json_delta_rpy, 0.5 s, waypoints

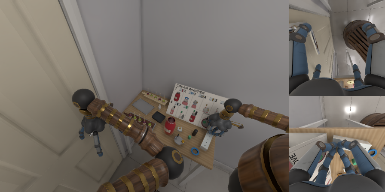R 433 -588 65, 0 0 -100, -9 100 0, 8, tips 0 -13 179, 16 0 179, 0 15 180, -15 0 179. L 471 160 221, 0 0 -100, 0 -100 0, 195, tips 0 110 179, 110 0 179, 0 -110 179, -110 0 179. Base. Camera 116 -21 811, 72 -13 -68, -19 -98 0

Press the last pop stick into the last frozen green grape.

{"right": {"position": {"x": 0.1, "y": -0.3, "z": 0.7}, "rotation": {"roll": -0.1, "pitch": 0.0, "yaw": 0.0}, "grip": 0.00, "thumb": {"thumb_x": 0.0, "thumb_y": 4.7, "thumb_z": -0.6}, "index": {"index_x": -9.6, "index_y": 0.3, "index_z": 0.1}, "middle": {"middle_x": 0.1, "middle_y": -5.6, "middle_z": -0.6}, "ring": {"ring_x": 4.7, "ring_y": 0.1, "ring_z": -0.7}}, "left": {"position": {"x": 0.1, "y": 0.2, "z": -0.1}, "rotation": {"roll": -0.1, "pitch": -0.1, "yaw": 0.0}}, "base": {"forward": 0.1, "left": 0.2, "turn_left": 0.0}}
